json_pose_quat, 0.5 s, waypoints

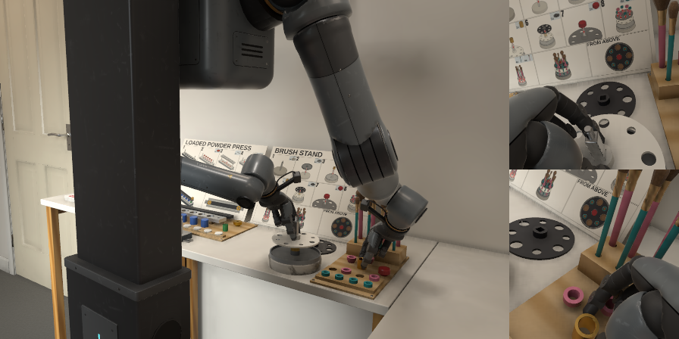R 495 -175 828, -18 32 -93, 92 39 -5, 14, tips 17 25 123, 25 67 125, 6 44 75, -13 40 67. L 402 -7 890, 13 -32 -94, -89 -46 4, 8, tips 17 -32 124, 26 -69 125, 6 -44 67, -13 -41 60. Base. Camera -528 -605 1250, 77 61 -17, 62 -78 1
{"right": {"position": [0.495, -0.175, 0.828], "rotation": [0.169, -0.544, -0.818, -0.084], "gripper": 0.014, "thumb": [0.017, 0.025, 0.123], "index": [0.025, 0.067, 0.125], "middle": [0.006, 0.044, 0.075], "ring": [-0.013, 0.040, 0.067]}, "left": {"position": [0.402, -0.007, 0.890], "rotation": [0.106, 0.842, -0.509, 0.140], "gripper": 0.008, "thumb": [0.017, -0.032, 0.124], "index": [0.026, -0.069, 0.125], "middle": [0.006, -0.044, 0.067], "ring": [-0.013, -0.041, 0.060]}, "base": [0.000, 0.000, 0.000]}

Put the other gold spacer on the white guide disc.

{"right": {"gripper": 0.000, "thumb": [0.018, 0.032, 0.122], "index": [0.025, 0.057, 0.123], "middle": [0.006, 0.044, 0.073], "ring": [-0.013, 0.040, 0.065]}, "left": {"position": [0.402, -0.007, 0.886], "rotation": [0.106, 0.842, -0.509, 0.141], "gripper": 0.000, "thumb": [0.019, -0.037, 0.122], "index": [0.024, -0.064, 0.124]}}
